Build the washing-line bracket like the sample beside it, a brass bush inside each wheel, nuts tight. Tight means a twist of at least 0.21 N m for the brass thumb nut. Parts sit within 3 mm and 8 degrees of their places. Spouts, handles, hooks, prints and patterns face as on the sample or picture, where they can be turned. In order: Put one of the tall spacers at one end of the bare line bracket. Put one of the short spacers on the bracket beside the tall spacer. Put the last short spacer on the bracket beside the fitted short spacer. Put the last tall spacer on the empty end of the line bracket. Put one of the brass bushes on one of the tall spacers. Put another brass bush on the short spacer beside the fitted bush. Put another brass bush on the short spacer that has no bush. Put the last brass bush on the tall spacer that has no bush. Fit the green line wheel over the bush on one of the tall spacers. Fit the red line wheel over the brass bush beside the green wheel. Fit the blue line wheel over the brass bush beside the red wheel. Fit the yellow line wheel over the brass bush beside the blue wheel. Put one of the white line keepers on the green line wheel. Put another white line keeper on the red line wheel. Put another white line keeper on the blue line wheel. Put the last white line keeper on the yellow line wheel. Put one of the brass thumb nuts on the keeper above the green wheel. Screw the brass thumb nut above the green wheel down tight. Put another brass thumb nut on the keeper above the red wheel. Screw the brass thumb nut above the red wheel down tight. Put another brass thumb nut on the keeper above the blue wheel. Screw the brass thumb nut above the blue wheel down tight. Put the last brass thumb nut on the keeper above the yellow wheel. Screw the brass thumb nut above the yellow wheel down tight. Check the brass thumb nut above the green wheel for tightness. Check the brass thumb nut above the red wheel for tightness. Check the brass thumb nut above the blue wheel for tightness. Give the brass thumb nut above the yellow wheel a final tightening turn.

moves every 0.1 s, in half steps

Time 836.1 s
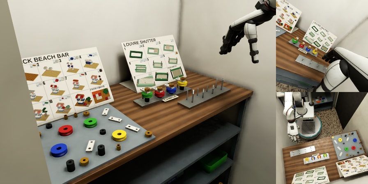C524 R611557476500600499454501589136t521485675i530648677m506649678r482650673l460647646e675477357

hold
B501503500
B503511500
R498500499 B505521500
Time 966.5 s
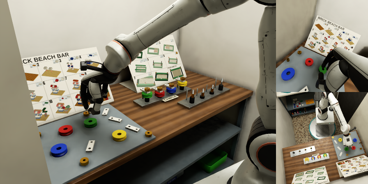C524 R456599426482597486441501581009t525545654i525589657m509562605r486557594l470556585e571490363

R408502445495478507500
R407504443495478507500
R408508445496480505500
R406518444496480505500
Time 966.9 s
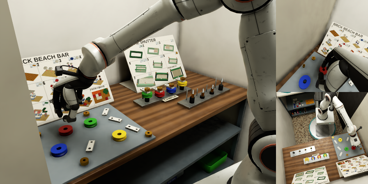C524 R435600414483597480429502570009t525545654i525589657m509562605r486557594l470556585e559493366

R412528447495480507500
R421542451496482505500
R435558459496488505500
R457562473
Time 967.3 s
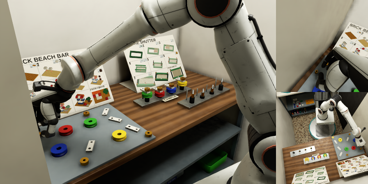C524 R419611404485596476421503561009t525545654i525589657m509562605r486557594l470556585e545500369

R480554487
R493534495
hold
hold
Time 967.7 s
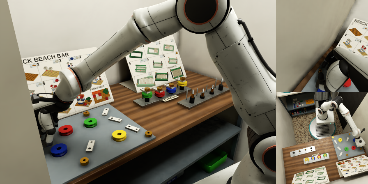C524 R417617403483595475421502561009t525545654i525589657m509562605r486557594l470556585e540503371

hold
R503500499
hold
R504500500
hold
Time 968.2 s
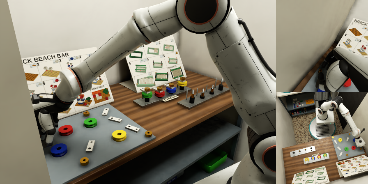C524 R417617403483595475421502562009t525545654i525589657m509562605r486557594l470556585e540503370

hold
hold
R496504498
R489510495
R491520496
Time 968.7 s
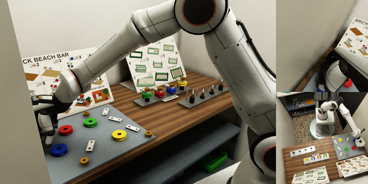C524 R416619402483595475421502562009t525545654i525589657m509562605r486557594l470556585e539504371

R496522498
R502518501
R502512501
R502506501
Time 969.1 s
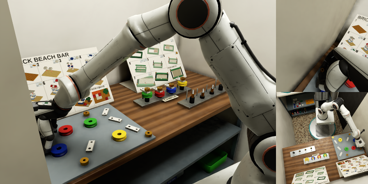C524 R415623402483595475421502561009t525545654i525589657m509562605r486557594l470556585e537506372

hold
hold
Rt500503500i500497500
Rt499505500i500495500
Ri500495500
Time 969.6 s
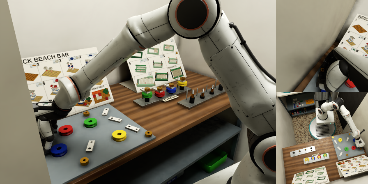C524 R415624402483595475421502562004t524548654i525586657m509562605r486557594l470556585e537506372

Rt500503500i501495500
Rt500502500i500495500
Rt500502500i500495500
Rt500499500i500499499
